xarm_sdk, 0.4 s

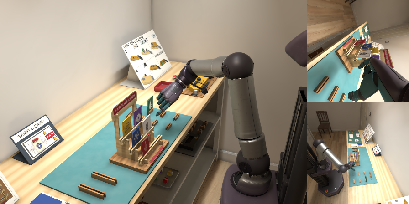R 458 -231 131, 57 -9 -82, 17 99 1, 52, tips 14 1 124, 15 93 125, 6 43 74, -10 40 66, -22 39 60. Base. Camera 160 902 796, 25 -84 -47, -96 -27 -2
arm.set_servo_cartesian([458.0, -230.9, 131.2, 179.3, 35.2, 169.7])
arm.set_gripper_position(462)
arm.move_thumb(14.5, 0.9, 124.4)
arm.move_index(14.7, 92.9, 125.3)
arm.move_middle(6.2, 43.3, 73.8)
arm.move_ring(-10.3, 39.7, 65.7)
arm.move_little(-21.7, 38.6, 59.6)
base.move(0.0, 0.0, 0.0)

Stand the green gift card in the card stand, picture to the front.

arm.set_servo_cartesian([508.8, -339.9, 121.8, 179.5, 35.6, 169.3])
arm.set_gripper_position(464)
arm.move_index(14.8, 93.6, 125.2)
arm.move_middle(6.2, 43.2, 73.5)
arm.move_ring(-10.4, 39.8, 65.6)
arm.move_little(-21.3, 39.2, 58.9)
